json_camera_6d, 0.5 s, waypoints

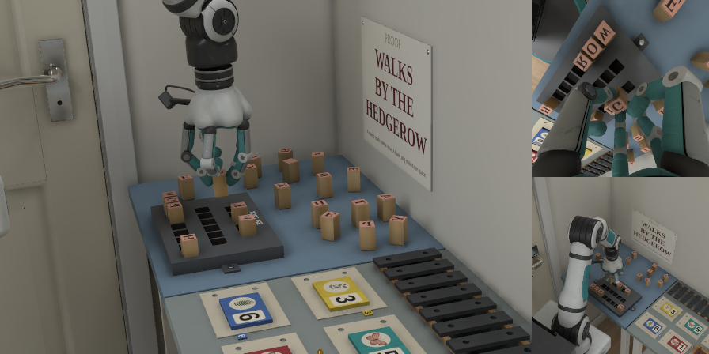R -67 -2 1414, 7 94 35, 99 -10 5, 16, tips 0 -23 147, 26 -9 108, 7 10 147, -7 10 147, -26 -8 108. Camera 559, -6 -94 -34
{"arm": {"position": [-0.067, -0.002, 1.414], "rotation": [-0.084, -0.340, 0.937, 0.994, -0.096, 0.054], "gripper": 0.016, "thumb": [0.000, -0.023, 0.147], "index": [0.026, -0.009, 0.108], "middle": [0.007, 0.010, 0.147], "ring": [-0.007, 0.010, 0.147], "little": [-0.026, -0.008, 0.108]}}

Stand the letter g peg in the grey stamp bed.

{"arm": {"position": [-0.128, 0.026, 1.349], "rotation": [-0.248, -0.316, 0.916, 0.966, -0.150, 0.209], "gripper": 0.001, "thumb": [0.000, -0.013, 0.142], "index": [0.026, -0.009, 0.108], "middle": [0.004, 0.003, 0.143], "ring": [-0.004, 0.002, 0.142], "little": [-0.026, -0.008, 0.109]}}
